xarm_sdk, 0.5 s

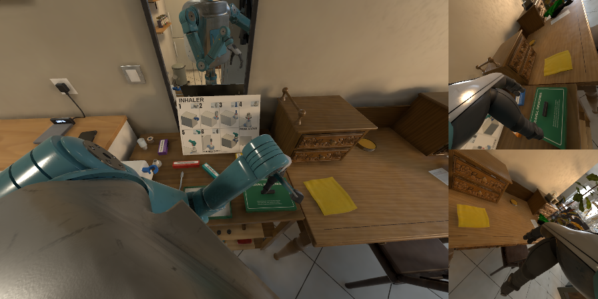R 451 -370 289, 0 0 -100, 100 0 0, 96, tips 15 -12 123, 21 106 124, 4 106 125. L 399 105 215, 0 0 -100, -100 -1 0, 87, tips 15 4 125, 21 -97 126, 4 -98 125. Base. Head 42 48. Camera 105 53 632, 50 45 -74, 67 -74 0
right.set_servo_cartesian([451.2, -370.3, 289.4, -180.0, 0.0, 90.0])
right.set_gripper_position(850)
right.move_thumb(15.0, -11.9, 123.1)
right.move_index(21.2, 105.6, 124.3)
right.move_middle(4.0, 106.2, 125.3)
left.set_servo_cartesian([398.8, 104.6, 214.7, -179.9, 0.0, -89.4])
left.set_gripper_position(770)
left.move_thumb(15.4, 4.3, 124.5)
left.move_index(21.1, -97.3, 125.7)
left.move_middle(4.2, -98.2, 125.3)
base.move(0.0, 0.0, 0.0)
head.move(42.0, 47.5)

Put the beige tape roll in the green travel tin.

right.set_servo_cartesian([450.9, -370.4, 289.4, -180.0, 0.0, 90.0])
left.set_servo_cartesian([378.8, 234.1, 196.7, -179.7, 0.0, -79.3])
left.set_gripper_position(504)
left.move_thumb(15.4, -18.0, 124.4)
left.move_index(21.1, -80.8, 125.6)
left.move_middle(4.2, -85.0, 125.3)
